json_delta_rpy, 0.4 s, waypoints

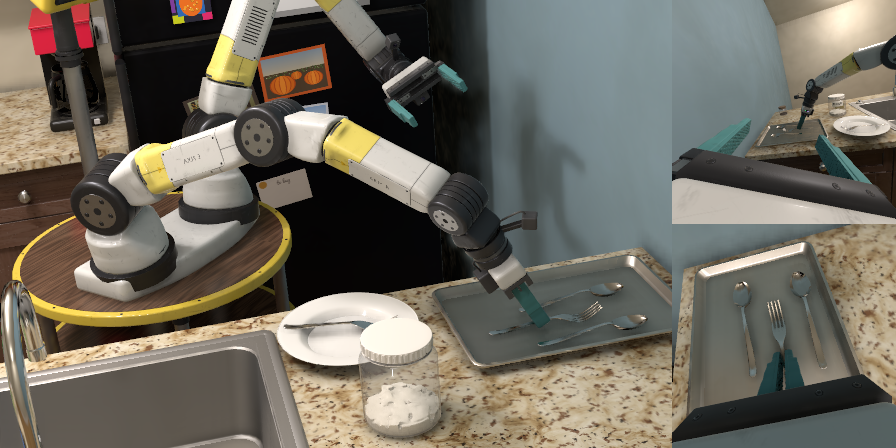R 874 2 23, 35 35 -87, 71 -71 0, 7. L 505 345 241, 80 -59 -7, -56 -71 -43, 110. Camera 1565 -1488 976, -53 73 -42, 83 55 -9

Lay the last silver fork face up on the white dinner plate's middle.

{"right": {"position": {"x": -12.2, "y": -7.7, "z": 40.5}, "rotation": {"roll": 0.1, "pitch": -0.1, "yaw": 0.0}, "grip": 0.00}, "left": {"rotation": {"roll": 0.1, "pitch": -0.1, "yaw": 0.0}}}
